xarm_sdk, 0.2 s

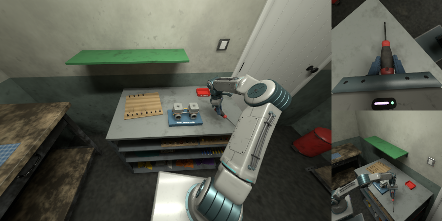R 606 -155 86, -20 -42 -89, -91 42 0, 32. Camera 3 162 672, 69 9 -72, 13 -99 0
arm.set_servo_cartesian([606.1, -155.2, 86.2, 180.0, -27.3, -115.1])
arm.set_gripper_position(246)

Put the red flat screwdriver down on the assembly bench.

arm.set_servo_cartesian([611.3, -146.8, 51.8, 179.5, -19.3, -115.0])
arm.set_gripper_position(175)
